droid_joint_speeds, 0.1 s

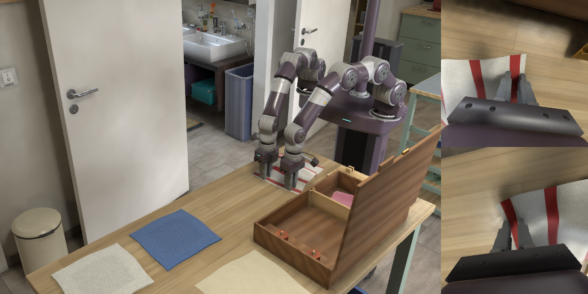R joints -17 59 12 66 0 43 -72, 547 -36 14, 1 0 -100, -100 1 -1, 18. L joints -13 48 27 63 0 41 -78, 536 82 14, 1 0 -100, 100 -1 1, 18. Torso joints 763. Base. Camera 1729 918 953, -61 -63 -47, -72 70 0

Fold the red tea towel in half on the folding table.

[0.05, 0.21, -0.13, -0.28, 0.00, 0.20, -0.05, 0.81, 0.00, 0.25, -0.18, -0.28, 0.00, 0.22, -0.01, 0.81, 0.000, 0.000, 0.000, 0.00]
